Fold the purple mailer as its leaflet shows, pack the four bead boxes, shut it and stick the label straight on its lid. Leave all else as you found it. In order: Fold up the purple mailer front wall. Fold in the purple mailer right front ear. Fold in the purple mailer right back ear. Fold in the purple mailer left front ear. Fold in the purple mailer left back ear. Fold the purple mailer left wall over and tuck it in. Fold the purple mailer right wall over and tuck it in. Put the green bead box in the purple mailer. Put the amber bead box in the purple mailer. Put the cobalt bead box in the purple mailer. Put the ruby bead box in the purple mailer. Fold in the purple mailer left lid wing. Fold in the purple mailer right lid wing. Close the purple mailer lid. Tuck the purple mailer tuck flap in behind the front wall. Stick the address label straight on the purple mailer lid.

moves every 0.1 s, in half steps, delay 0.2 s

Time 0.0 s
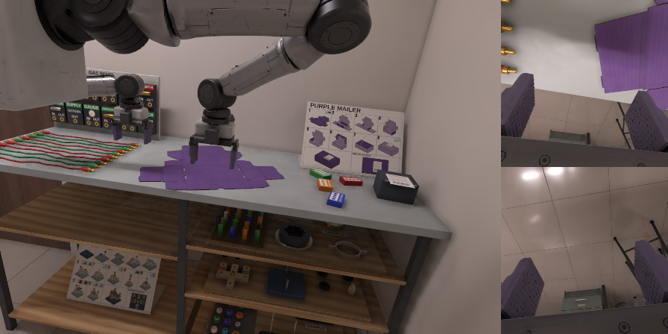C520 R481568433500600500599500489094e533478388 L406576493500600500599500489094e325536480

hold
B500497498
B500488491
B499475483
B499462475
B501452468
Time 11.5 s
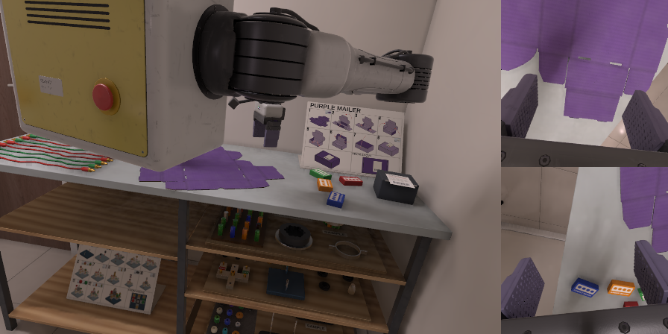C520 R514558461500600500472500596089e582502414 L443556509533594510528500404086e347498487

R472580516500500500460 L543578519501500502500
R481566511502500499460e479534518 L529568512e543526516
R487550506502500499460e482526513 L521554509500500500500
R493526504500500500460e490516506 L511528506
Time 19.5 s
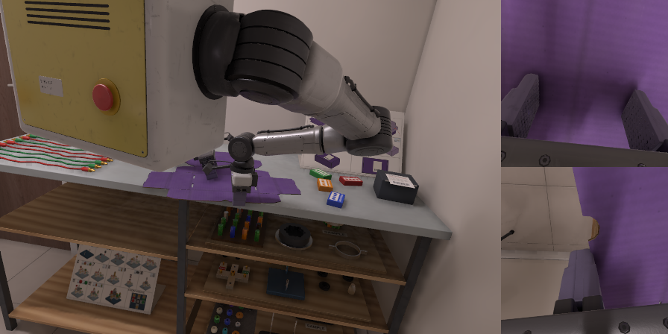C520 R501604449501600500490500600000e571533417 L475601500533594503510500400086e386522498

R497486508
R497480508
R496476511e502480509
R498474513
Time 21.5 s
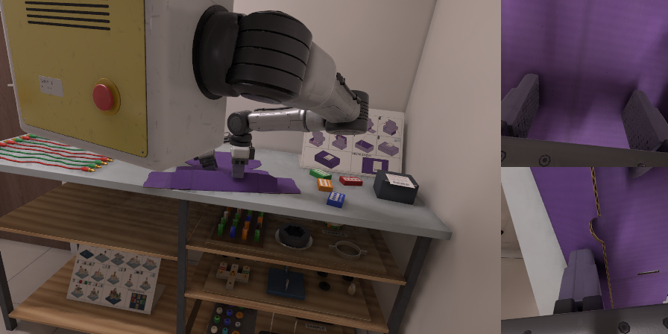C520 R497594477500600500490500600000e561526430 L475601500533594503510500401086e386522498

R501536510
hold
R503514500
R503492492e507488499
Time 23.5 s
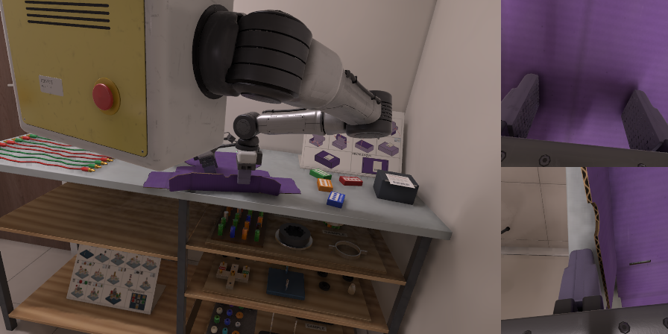C520 R505592460501600500491500600000e572524420 L475601500533594503510500401086e386522498

R557534493e523500469
R552520511
R548506527500498500500
R538500538
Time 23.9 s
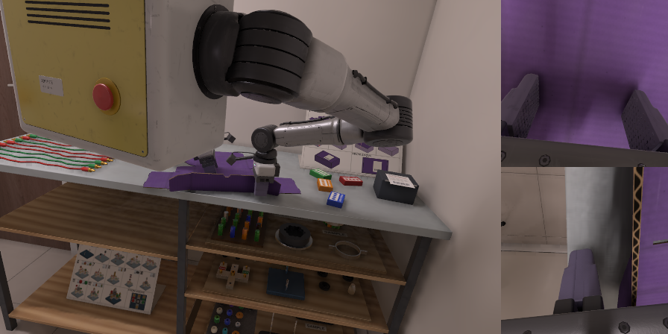C520 R518600458500600500490500599000e579525411 L475601500533594503510500401086e386522498

R528500542
R520500541
R513500536
R506500534
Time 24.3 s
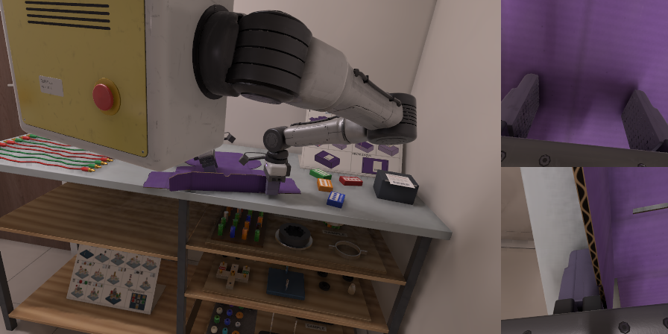C520 R527600466500600500489500599000e580524411 L475601500533594503510500401086e386522498

R500500534
R493500535
R485500534
R474500534
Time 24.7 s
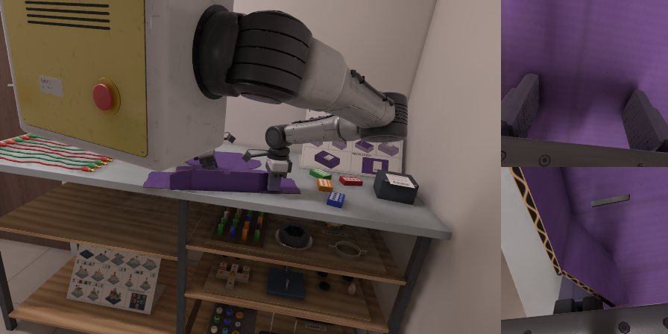C520 R528600474500600500489500599000e577524415 L475601500533594503510500401086e386522498

R467500529500504500500
R462502520500516500500e471502531
R461502513500530500500
R457502505500536500500
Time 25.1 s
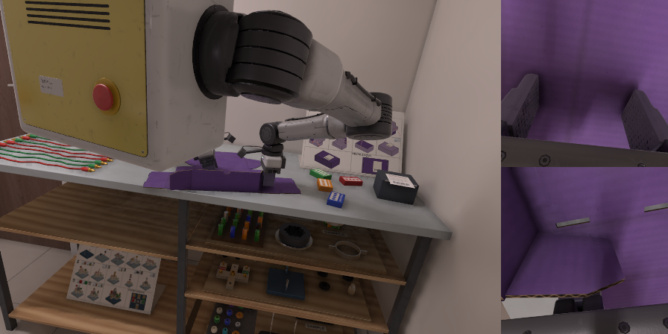C520 R523600482500600500490500599000e571525422 L475601500533594503510500401086e386522498

R455500497500536500500
R456502483500536500500
R457502471500536500500
R465502469500536500500
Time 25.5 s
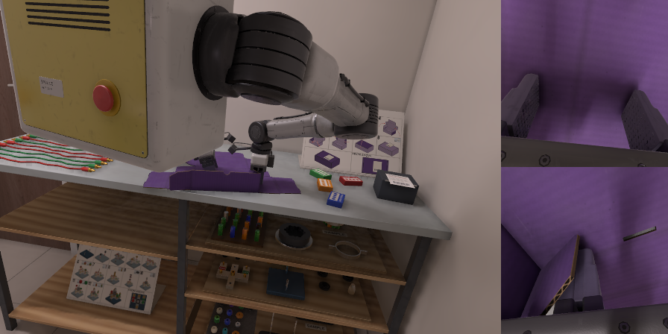C520 R514600484500600500514500599000e565527426 L475601500533594503510500401086e386522498

R475500474500536500500
R483502480500538500500
R490502485498534501500
R494502490498520501500
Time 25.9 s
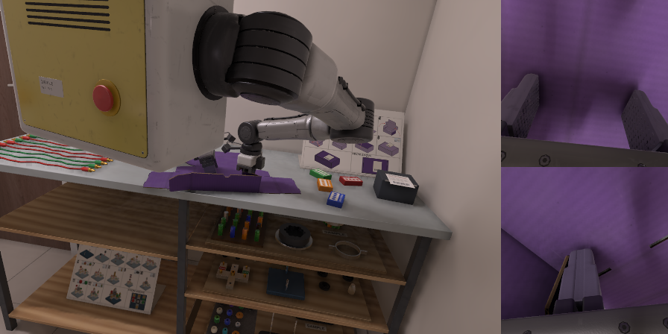C520 R506600479501600501541499591000e564530426 L475601500533594503510500401086e386522498

R499500498500510500500
R499498520500512500500e488494513
R500496543500522500500
R501494560500530500500
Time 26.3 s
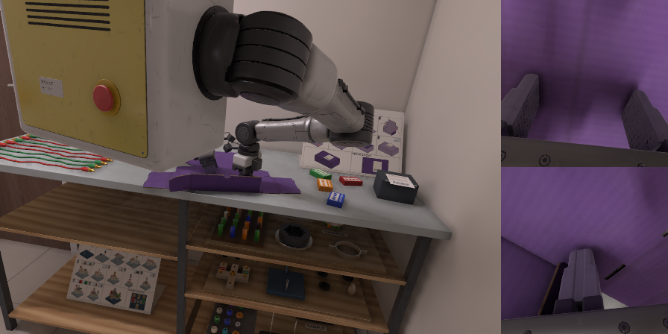C520 R505600477500600500556499583000e564531426 L475601500533594503510500401086e386522498

R508494564500534500500
R521492561500534500500
R537492555500534500500
R552494545500534500500
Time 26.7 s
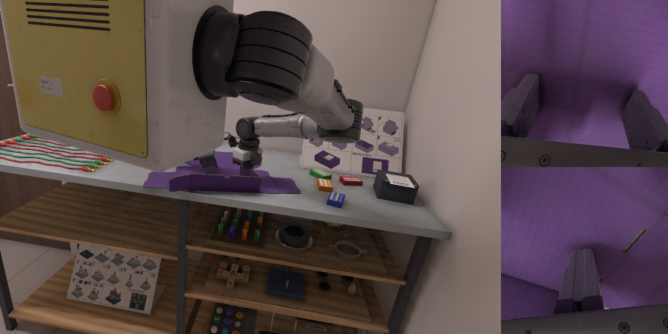C520 R505599490500600500572500569000e558531431 L475601500533594503510500401086e386522498

R558494537500534500500
R560496535502536499500
R560498538502536499500e494490508
R555500542500534500500
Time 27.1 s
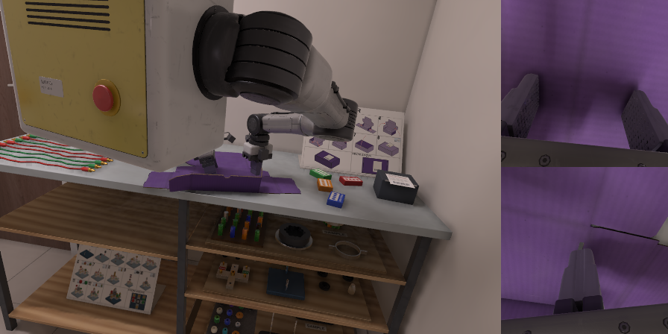C520 R515597500500600500588500548000e556530432 L475601500533594503510500401086e386522498

R552500548500534500500
R546506547500530500500
R541512544502526499500
R522522529502514499500
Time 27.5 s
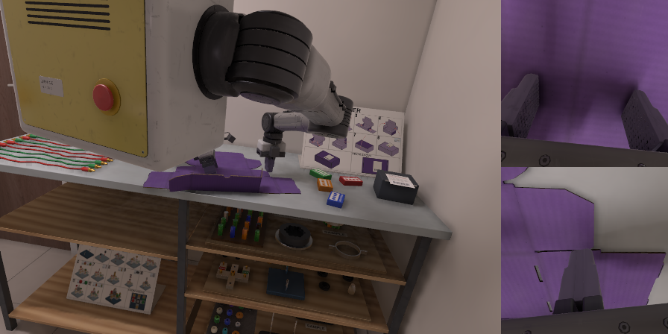C520 R527597510500600500597500523000e552529435 L475601500533594503510500401086e386522498

R505530512
R500522500500500500500
hold
hold
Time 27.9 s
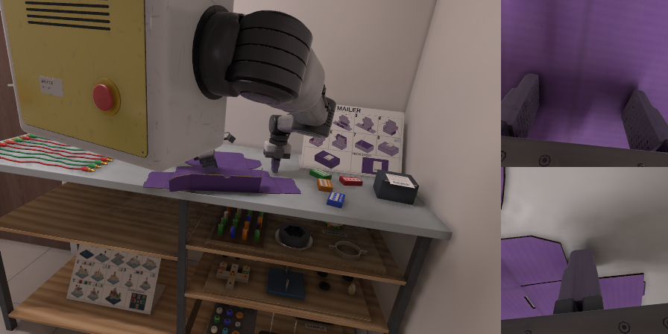C520 R533601517500600500599500511000e542531439 L475601500533594503510500401086e386522498

hold
hold
hold
R495508497
R489516496
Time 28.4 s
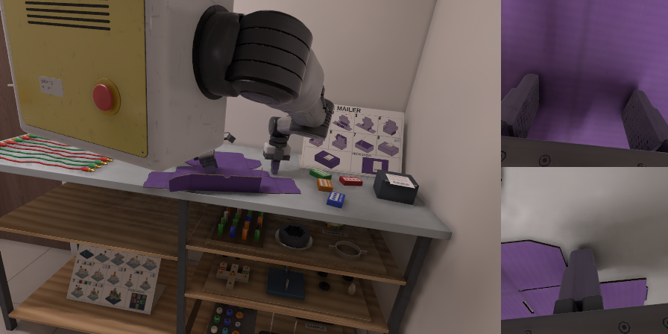C520 R533602517500600500599500511000e542532440 L475601500533594503510500401086e386522498

R486512496
R489504496
R489504496
R489502496
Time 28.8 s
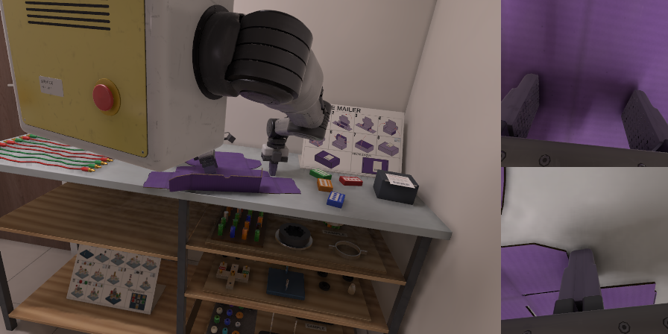C520 R531603517500600500599500511000e541533440 L475601500533594503510500401086e386522498

R489500496
R492496497
R492490497
R490486495
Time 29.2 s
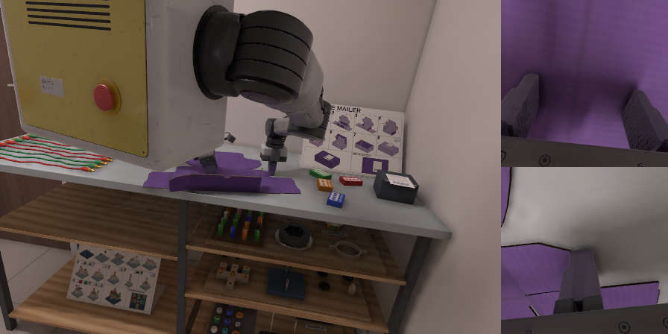C520 R530603517501600500599499511000e541533440 L475601500533594503510500401086e386522498

R489482496
R488480495
R483476496
R479472494
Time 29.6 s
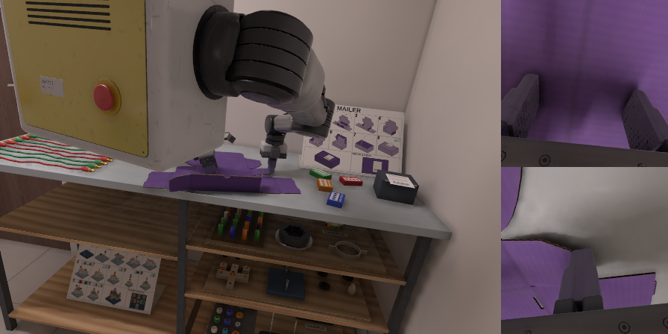C520 R529600517501600500599499511000e542531439 L475601500533594503510500401086e386522498

R472472495e508480503
R468476493
R459480493
R450486491
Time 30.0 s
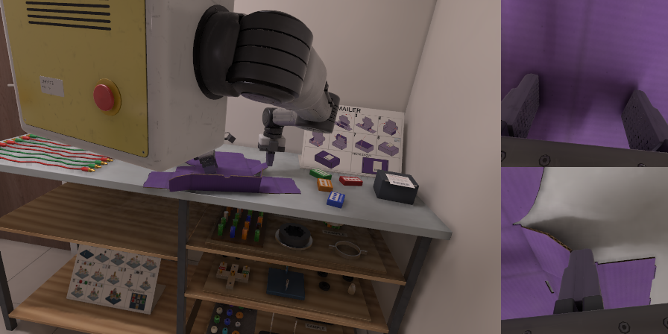C520 R526593517501600500599499511000e545528440 L475601500533594503510500401086e386522498

R442496492
R442504492
R450504491
R451510492
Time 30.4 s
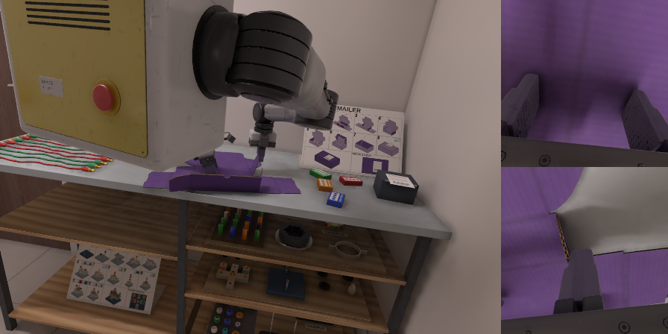C520 R516590516500600500599500511000e544526440 L475601500533594503510500401086e386522498

R457518493
R462526493
R471530494
R479530494
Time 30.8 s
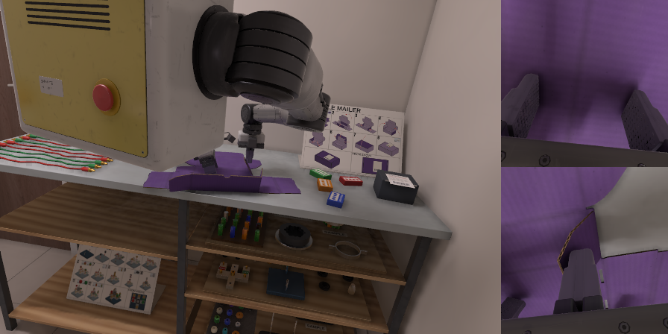C520 R506593515500600500599500511000e540528442 L475601500533594503510500401086e386522498

R486526496
R490524495
R495518497
R497510497
